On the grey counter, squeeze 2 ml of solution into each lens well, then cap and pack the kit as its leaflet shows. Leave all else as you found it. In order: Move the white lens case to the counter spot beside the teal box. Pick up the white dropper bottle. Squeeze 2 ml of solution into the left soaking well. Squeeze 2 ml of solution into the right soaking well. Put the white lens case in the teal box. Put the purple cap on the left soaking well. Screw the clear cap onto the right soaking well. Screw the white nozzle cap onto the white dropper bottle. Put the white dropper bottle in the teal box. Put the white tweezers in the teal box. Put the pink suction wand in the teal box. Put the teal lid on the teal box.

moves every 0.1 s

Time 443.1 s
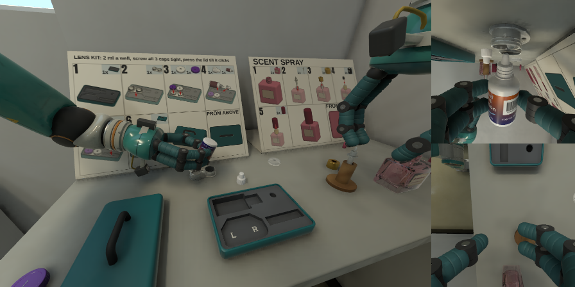C526 R559521295500600500472500596032t500475645i512524647m488524647e627444271 L494538318596527511489500599026t500522645i512479646m488479646e411463275 E486526

hold
hold
hold
hold
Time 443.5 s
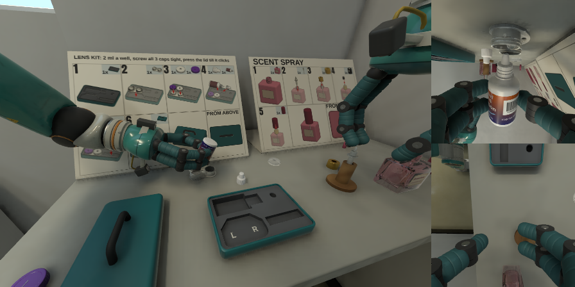C526 R559521295500600500472500596032t500475645i512524647m488524647e627444271 L494538318596527511489500599026t500522645i512479646m488479646e411463275 E486526

hold
hold
hold
hold
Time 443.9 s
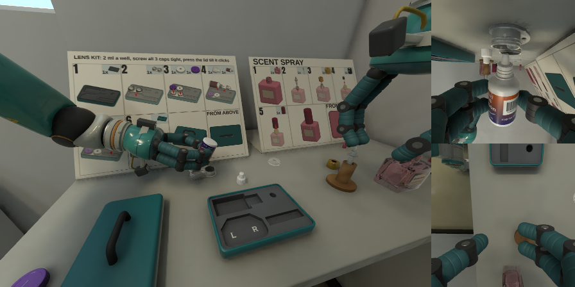C526 R559521295500600500472500596032t500475645i512524647m488524647e627444271 L494538318596527511489500599026t500522645i512479646m488479646e411463275 E486526

hold
hold
hold
hold
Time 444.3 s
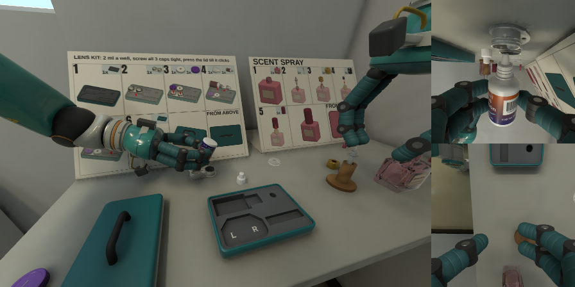C526 R559521295500600500472500596032t500475645i512524647m488524647e627444271 L494538318596527511489500599026t500522645i512479646m488479646e411463275 E486526

hold
hold
hold
hold
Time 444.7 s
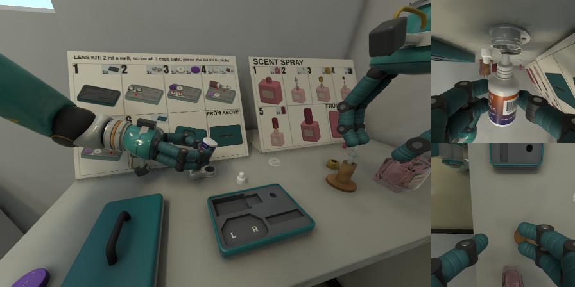C526 R559521295500600500472500596032t500475645i512524647m488524647e627444271 L494538318596527511489500599026t500522645i512479646m488479646e411463275 E486526

hold
hold
hold
hold
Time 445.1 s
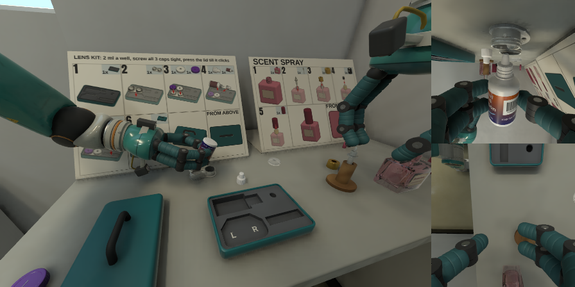C526 R559521295500600500472500596032t500475645i512524647m488524647e627444271 L494538318596527511489500599026t500522645i512479646m488479646e411463275 E486526

hold
hold
hold
hold
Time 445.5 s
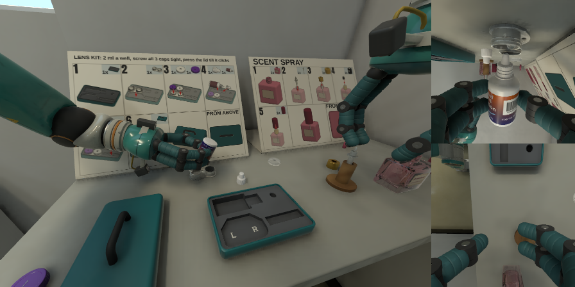C526 R559521295500600500472500596032t500475645i512524647m488524647e627444271 L494538318596527511489500599026t500522645i512479646m488479646e411463275 E486526

hold
hold
hold
hold
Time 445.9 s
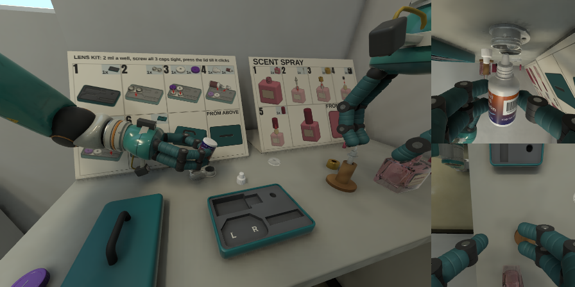C526 R559521295500600500472500596032t500475645i512524647m488524647e627444271 L494538318596527511489500599026t500522645i512479646m488479646e411463275 E486526

hold
hold
hold
hold
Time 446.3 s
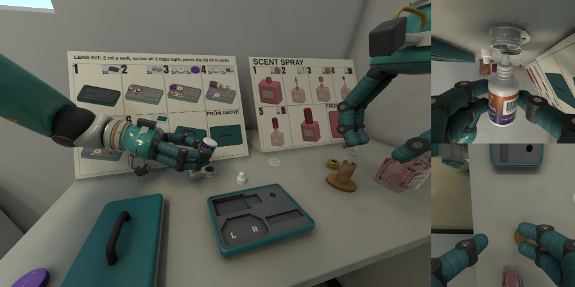C526 R559521295500600500472500596032t500475645i512524647m488524647e627444271 L494538318596527511489500599026t500522645i512479646m488479646e411463275 E486526

hold
hold
hold
hold
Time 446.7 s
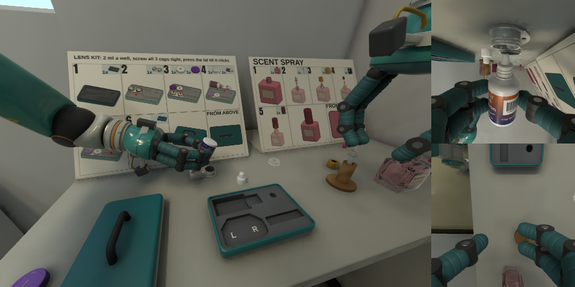C526 R559521295500600500472500596032t500475645i512524647m488524647e627444271 L494538318596527511489500599026t500522645i512479646m488479646e411463275 E486526

hold
hold
hold
hold
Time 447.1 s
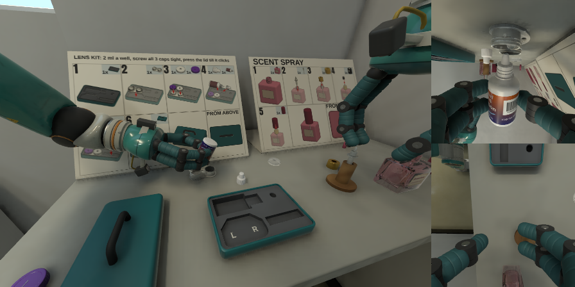C526 R559521295500600500472500596032t500475645i512524647m488524647e627444271 L494538318596527511489500599026t500522645i512479646m488479646e411463275 E486526

hold
hold
hold
hold
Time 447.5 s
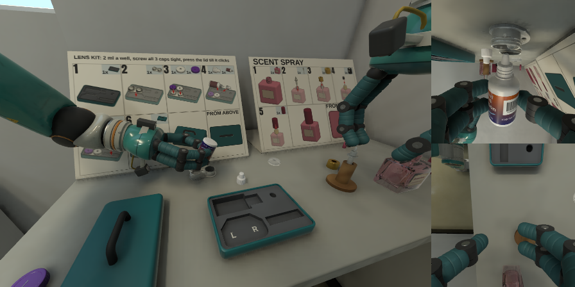C526 R559521295500600500472500596032t500475645i512524647m488524647e627444271 L494538318596527511489500599026t500522645i512479646m488479646e411463275 E486526

hold
hold
hold
hold
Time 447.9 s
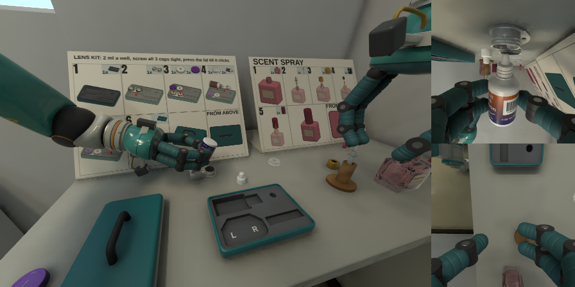C526 R559521295500600500472500596032t500475645i512524647m488524647e627444271 L494538318596527511489500599026t500522645i512479646m488479646e411463275 E486526

hold
hold
hold
hold
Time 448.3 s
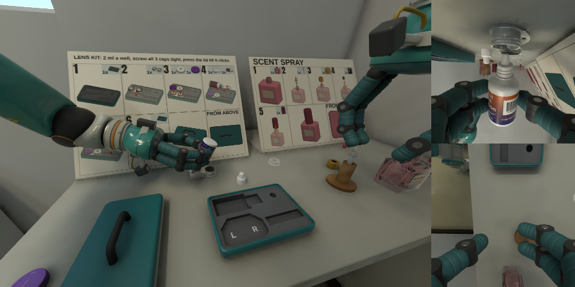C526 R559521295500600500472500596032t500475645i512524647m488524647e627444271 L494538318596527511489500599026t500522645i512479646m488479646e411463275 E486526

hold
hold
hold
hold
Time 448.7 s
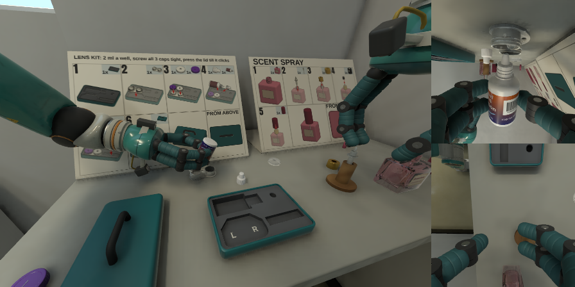C526 R559521295500600500472500596032t500475645i512524647m488524647e627444271 L494538318596527511489500599026t500522645i512479646m488479646e411463275 E486526

hold
hold
hold
hold
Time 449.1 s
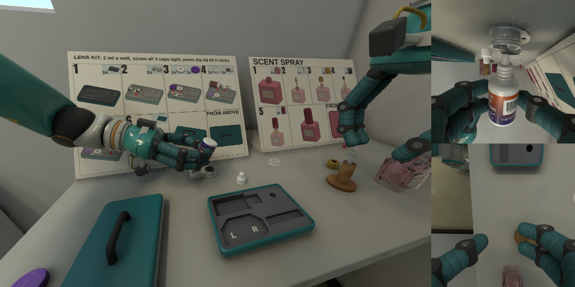C526 R559521295500600500472500596032t500475645i512524647m488524647e627444271 L494538318596527511489500599026t500522645i512479646m488479646e411463275 E486526

hold
hold
hold
hold
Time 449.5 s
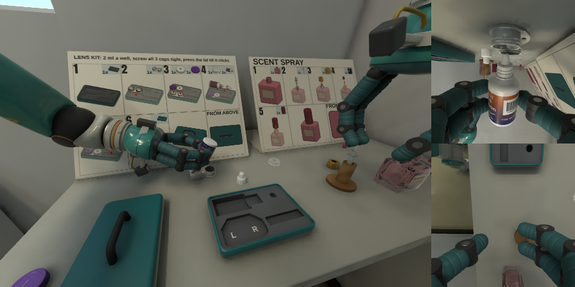C526 R559521295500600500472500596032t500475645i512524647m488524647e627444271 L494538318596527511489500599026t500522645i512479646m488479646e411463275 E486526

hold
hold
hold
hold
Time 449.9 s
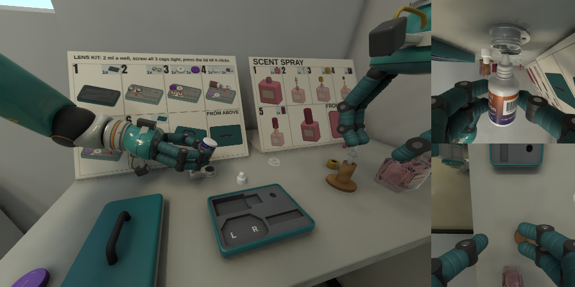C526 R559521295500600500472500596032t500475645i512524647m488524647e627444271 L494538318596527511489500599026t500522645i512479646m488479646e411463275 E486526

hold
hold
hold
hold
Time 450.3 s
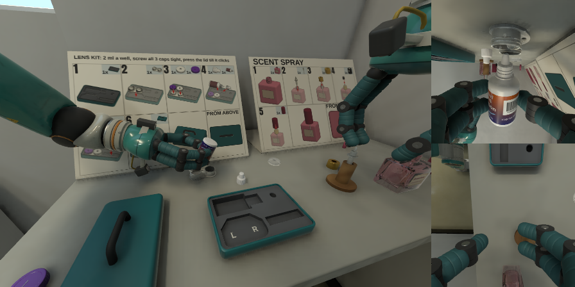C526 R559521295500600500472500596032t500475645i512524647m488524647e627444271 L494538318596527511489500599026t500522645i512479646m488479646e411463275 E486526

hold
hold
hold
hold
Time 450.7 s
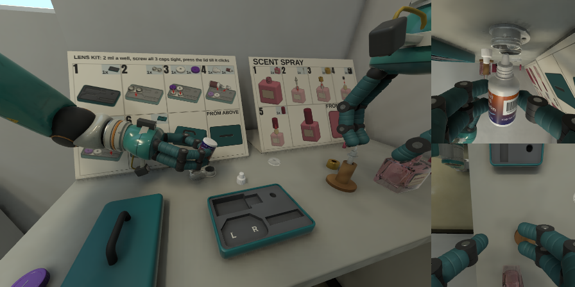C526 R559521295500600500472500596032t500475645i512524647m488524647e627444271 L494538318596527511489500599026t500522645i512479646m488479646e411463275 E486526

hold
hold
hold
hold
